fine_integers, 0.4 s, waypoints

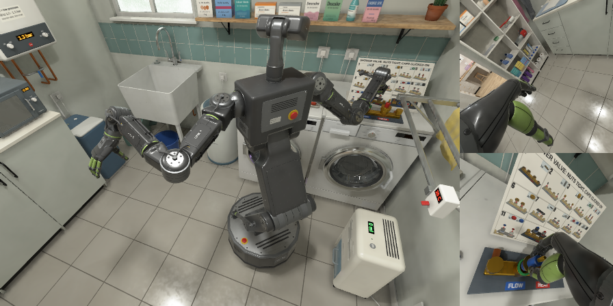R 110 -785 967, 1 0 -100, 40 -92 0, 17, tips 15 30 124, 24 62 125, 6 62 126, -10 42 56, -22 41 51. L 75 697 1084, 0 -1 -100, 24 -97 1, 96, tips 15 12 123, 21 -106 124, 4 -106 125, -13 -107 122, -28 -104 102. Base. Camera -689 468 1700, 68 -25 -68, -39 -92 -5
11025,-78475,96700,-30728,-6400,-154,1666,1474,3021,12427,2368,6196,12521,598,6179,12557,-1032,4213,5600,-2184,4142,5102,7495,69692,108441,31106,3805,34,9600,1503,1198,12309,2111,-10565,12424,398,-10619,12530,-1255,-10691,12154,-2815,-10436,10223,0,0,0

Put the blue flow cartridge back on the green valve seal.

11035,-78496,96070,-30728,-6402,-157,160,1526,4115,12130,2283,5697,12370,550,5578,12278,-1054,4240,5572,-2144,4139,5097,7511,69676,108448,31095,3803,23,9600,1501,1195,12310,2112,-10563,12425,398,-10616,12531,-1257,-10692,12153,-2816,-10435,10223,-1,14,-2
